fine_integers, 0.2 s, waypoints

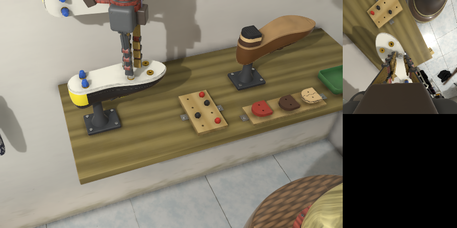R 624 148 210, 0 0 -100, -79 61 0, 23. Camera -60 391 787, 61 -32 -72, -45 -89 1
62392,14750,20994,-13825,28181,-56,2312

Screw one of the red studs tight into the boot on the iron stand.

62236,11382,23675,-18786,25161,-59,2613
